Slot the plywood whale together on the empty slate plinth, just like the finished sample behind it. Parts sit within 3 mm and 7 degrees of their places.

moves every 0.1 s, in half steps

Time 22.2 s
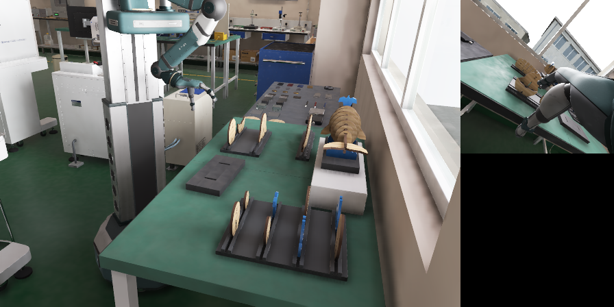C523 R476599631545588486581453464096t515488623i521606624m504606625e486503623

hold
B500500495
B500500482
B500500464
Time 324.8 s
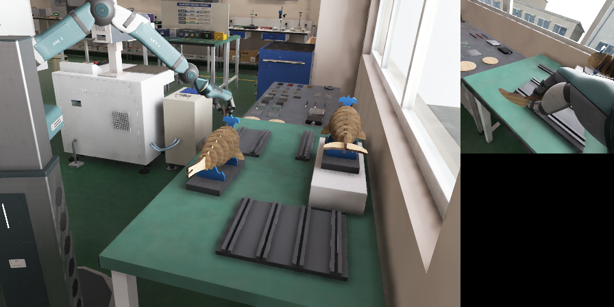C523 R497602613512592538599488500003t516538624i521554625m504557625e399506561

R448498513465462484500
R448498513465462484500
R449500511467462485500
R449500509467462485500
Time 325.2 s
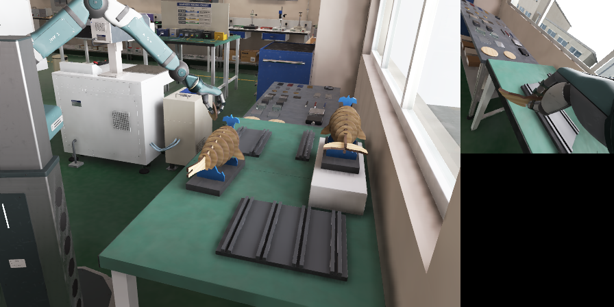C523 R487602614515597519593480531003t516537624i521554625m504557625e394500562

R449500509467462485500t499505498
R449500509467462485500
R449500509468462483500
R449500505468462483500
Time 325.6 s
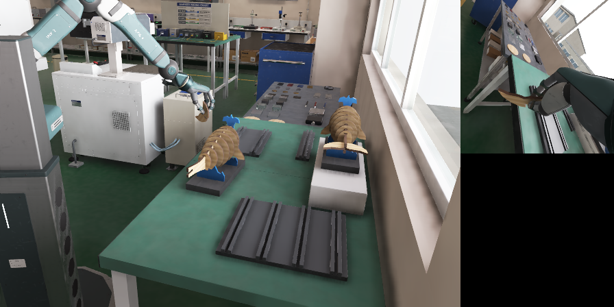C523 R478602614523597503580479556003t515537624i521554625m504557625e389496563

R449500505468462483500
R449500505468462483500
R449502503468462481500
R449502503470462481500
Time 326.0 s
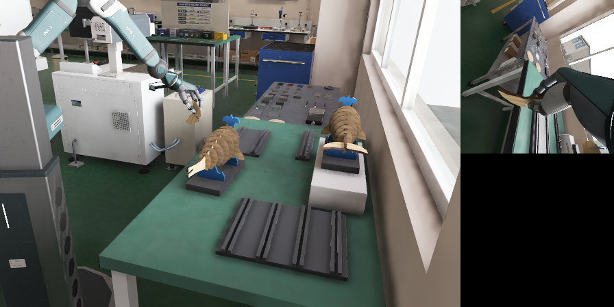C523 R467602614540591488555486582003t515537624i521554625m504557625e383492563

R450502501470462481500
R450502499470462481500
R450504499470462481500
R450502497470462479500
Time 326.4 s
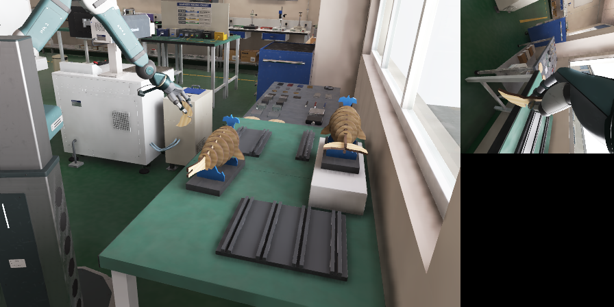C523 R458602614556581483530500595003t515537624i521554625m504557625e378488563

R450504497470462479500
R450504495470462479500
R452504493470462479500
R452502493470462477500
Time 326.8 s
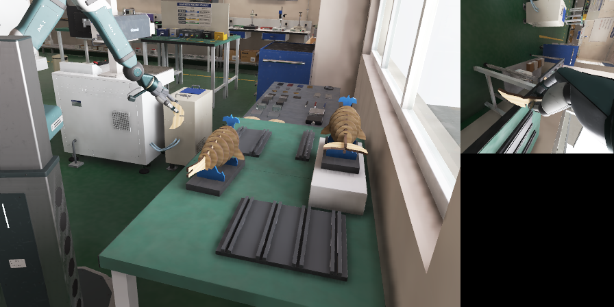C523 R448602612573567485504518598003t515537624i521554625m504557625e374485563

R451504491470462477500
R451504491470462477500
R455504489472464477500
R457504489474466477500
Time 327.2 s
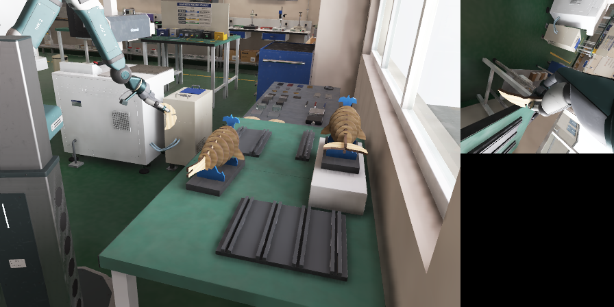C523 R439602611586551494484538591003t515537624i521554625m504557625e370483563

R465502490478472482500
R475502491483480486500
R486502495491488493500
hold
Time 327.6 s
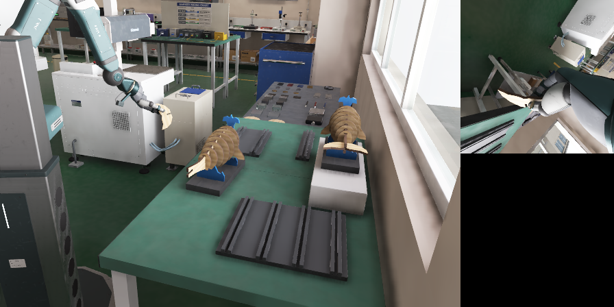C523 R435602610590543501476549584003t515537624i521554625m504557625e368482562

hold
R500500500500500500500
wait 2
B498500500
B494500499
Rt501505499m500497499 B486500497
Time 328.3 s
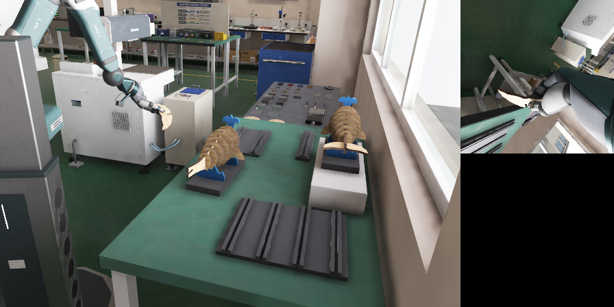C523 R435602608590543501476549584003t515537624i521554625m504557625e368482561

B478500495
B470500494
B463500493
B456500492
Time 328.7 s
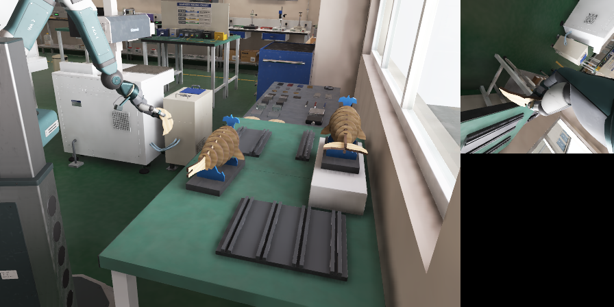C523 R438602593590543499478549584003t516537624i521554625m504556625e370482549

B450500490
B444501488
B439501486
B434501486
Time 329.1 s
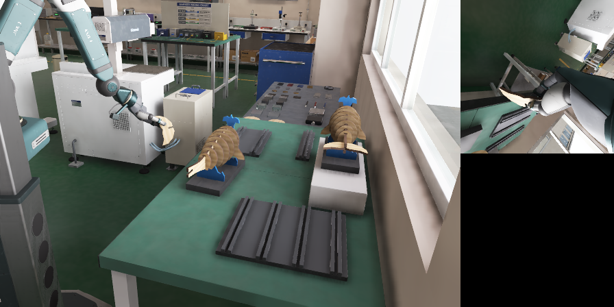C523 R442602569590543496481549585003t516537624i521554625m504556625e373482526

B430501486
B427501484
B426501484
B424501483
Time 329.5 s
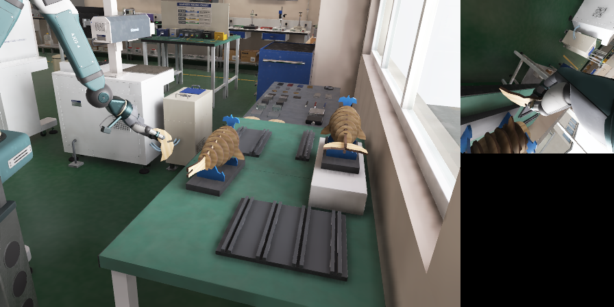C523 R446602535590543492484549586003t516537624i521554625m504556625e375482495

B424501483
B424501483
B426501483
B427501483
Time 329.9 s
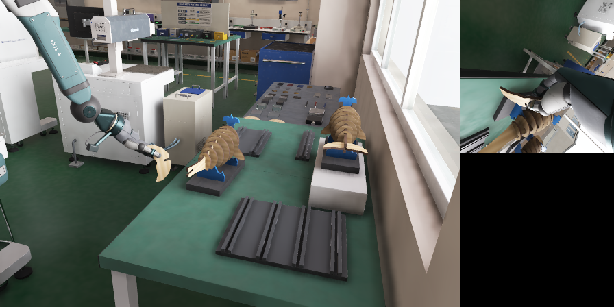C523 R450602494589543487489549586003t516537624i521554625m504556625e376482462

B430501484
Rt499505498 B434501486
B438501487
B443501488
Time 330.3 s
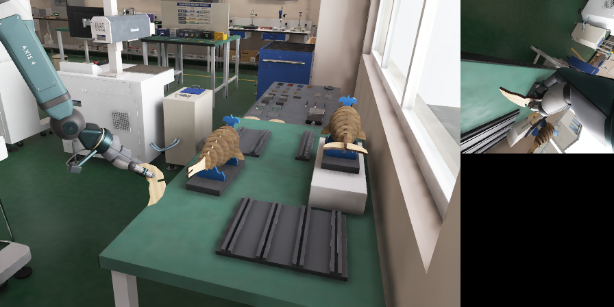C523 R450602463589543483493549587003t515537624i521554625m504556625e376482433

B449501489
B455501491
B462500492
B469500494
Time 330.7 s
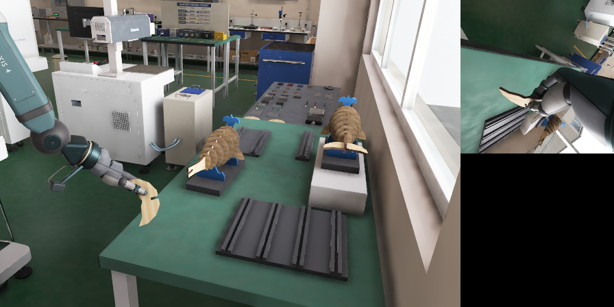C523 R450602442588543481495549587003t515537624i521554625m504556625e375482413

B477500495
B484500496
hold
hold
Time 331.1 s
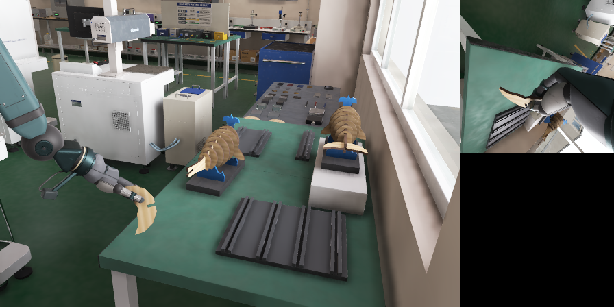C523 R450602436588543480496549587003t515537624i521554625m504556625e374482405

hold
hold
hold
hold
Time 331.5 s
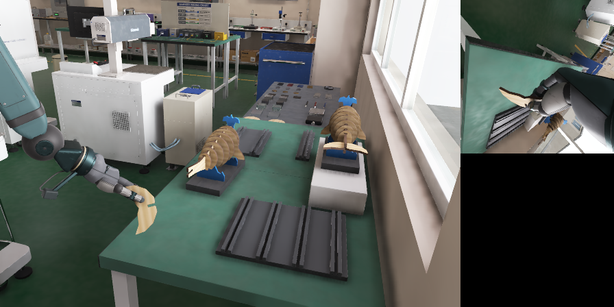C523 R450602436588543480496549587003t515537624i521554625m504556625e374482405

hold
R505500507492492495500
R511500513483482490500
R516502520473472485500
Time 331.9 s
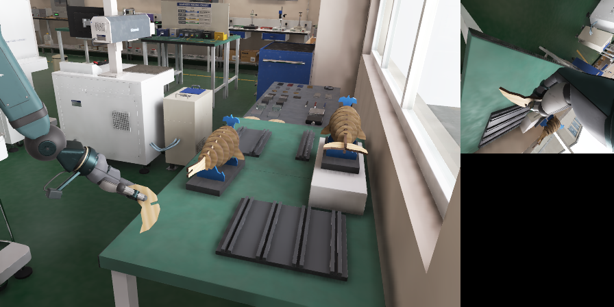C523 R452602438591537485491556582003t515537624i521554625m504556625e375483406

R519502526468466481500
R523502529464462476500
R523502531462460476500
R523502533460460476500
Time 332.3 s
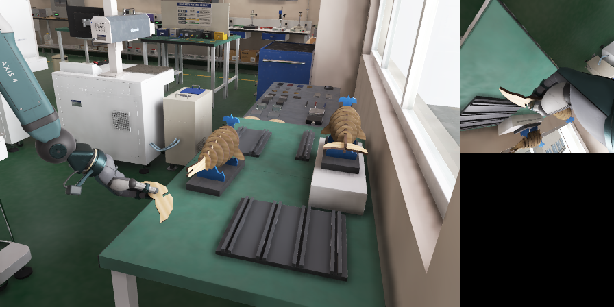C523 R456602444597522500483575564003t515537624i521554625m504556625e379486409

R523500533460460476500
R525500531460460474500
R525500531460462474500
R523502533460462474500
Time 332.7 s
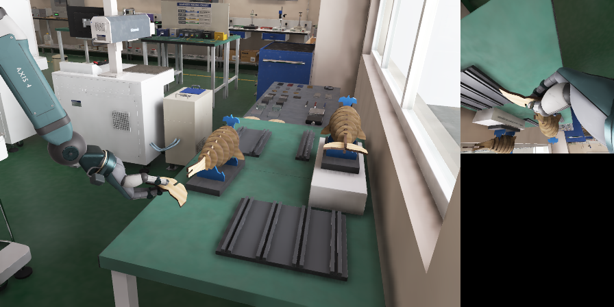C523 R462601452596507527485594532003t515537624i521554625m504556625e382489412

R523500533464464476500
R523498535472472483500
R519498534483482490500
R511500525492490495500
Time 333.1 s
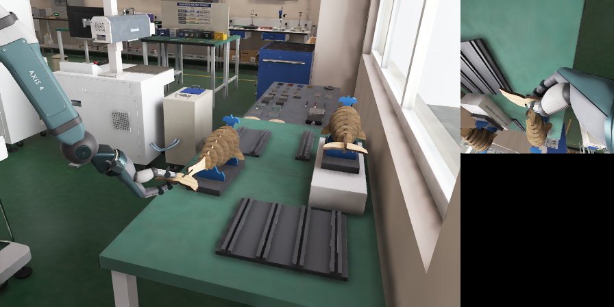C523 R466601460590503543491599512003t515537624i521554625m504556625e384492415

hold
hold
hold
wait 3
R502500500498498498500
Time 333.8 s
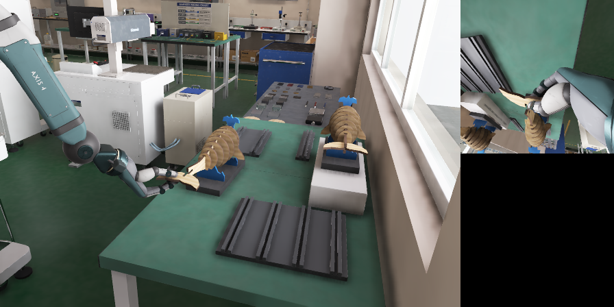C523 R466601460590502544492599512003t515537624i521554625m504556625e385493415

R506500503496496496500
R509500511
R510500519498496498500
R508500523
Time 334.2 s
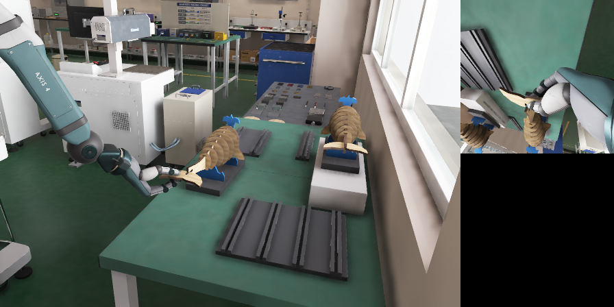C523 R468601463589501546494599510003t515537624i521554625m504556625e386494416

R508500521500498500500
R508500519
R506500517500498500500
R505500513
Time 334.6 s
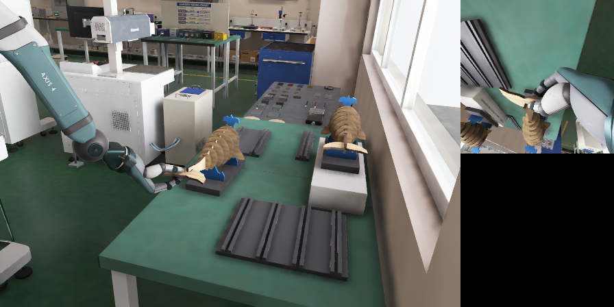C523 R469601467588501547493599510003t515537624i521554625m504556625e386495418

R501500506
hold
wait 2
R500500502
R501500506
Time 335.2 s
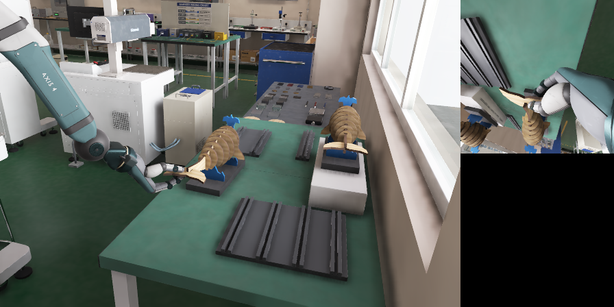C523 R469601467588501548493599510003t515537624i521554625m504556625e386495418

R503500512500498500500
R504500517
R506500519
R504500519500498502500
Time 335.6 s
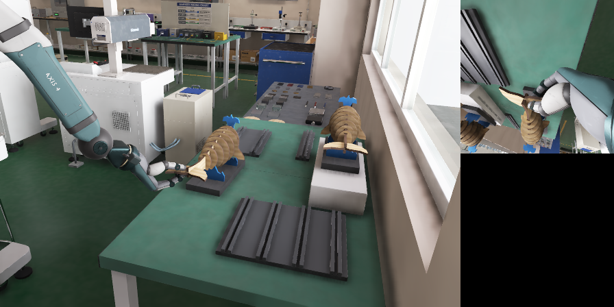C523 R470601471587501549493599510003t515537624i521554625m504556625e387496419

R503500512
R501498506
hold
R500500502
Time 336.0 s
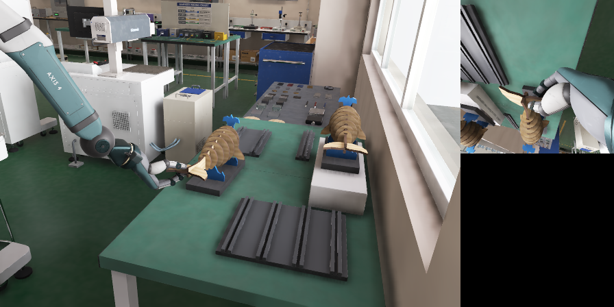C523 R471601472587502549492599510003t515537624i521554625m504556625e387496420

hold
hold
Rt499503499i500498499
Rt500501500i500499500m500499500
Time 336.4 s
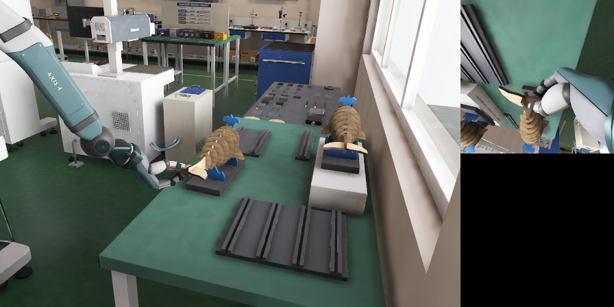C523 R471601472587502549492599510003t515537624i521554625m504556625e387497420

Rt500499500i500501500m500501500
Rt500497500i500503500m500504500
Rt500495500i500505500m500506500
hold
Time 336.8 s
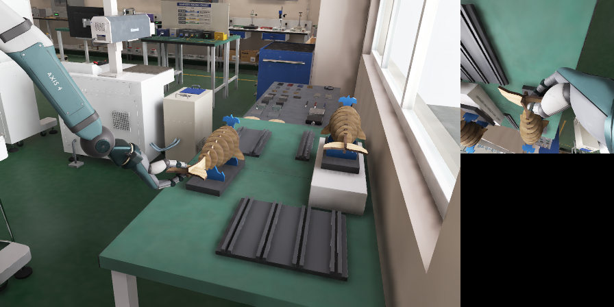C523 R471601472587502549492599510011t515533624i521557625m504561625e387497420

Ri500505500
Ri500504500
R498500498
R487500493
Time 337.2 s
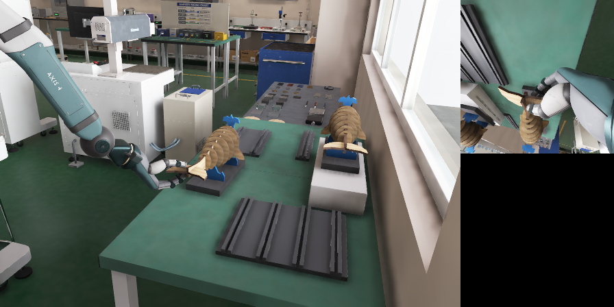C523 R470601472587502549492599510016t515531624i521562625m504562625e387497420

R472500483
R453498473
R437496465t500494500i500507500m500506500
R432480461500498500500t500482500i500518500m500518500
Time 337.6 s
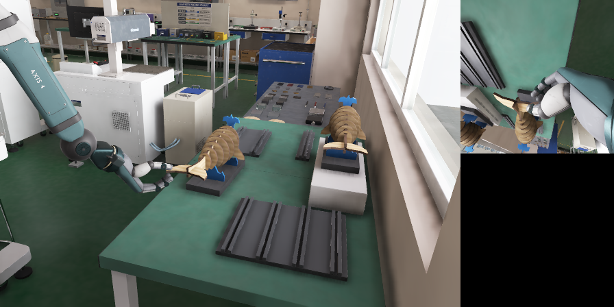C523 R460601466587502550492599510022t515529624i521566625m504565625e383493418

R432464461t500479500i500521500m500521500
R437448463
R443440468i500507500
R454446475
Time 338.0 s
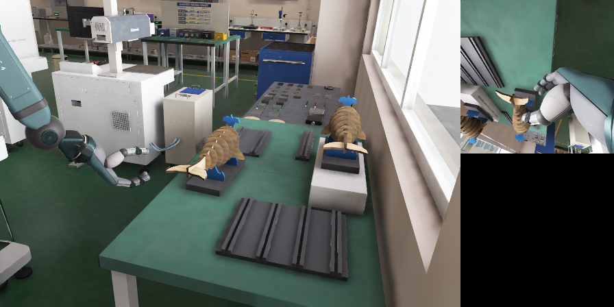C523 R447590459586502550492599510059t515510624i521584625m504584625e372482410

R468460483500500500500
R483478490
R494490495
R498498498500500500500
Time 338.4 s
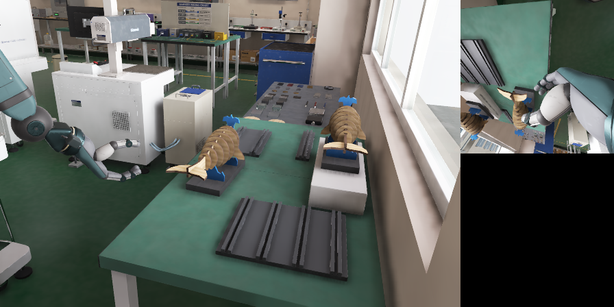C523 R444586457586502551492599510060t515509624i521584625m504584625e365478405

R500500500
hold
hold
hold
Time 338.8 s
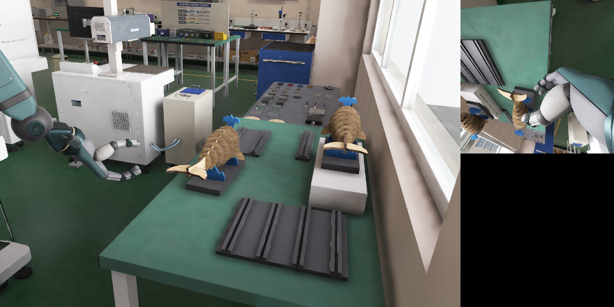C523 R444586457586502551492599510060t515509624i521584625m504584625e365478405

hold
hold
hold
hold
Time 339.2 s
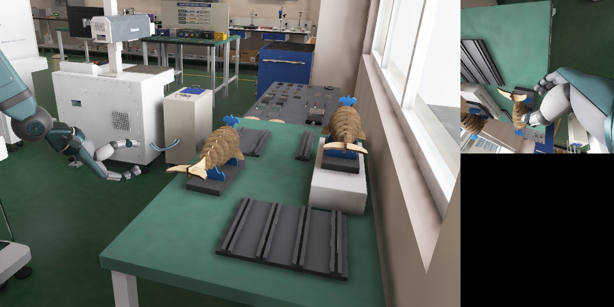C523 R444586457586502551492599510060t515509624i521584625m504584625e365478406

done
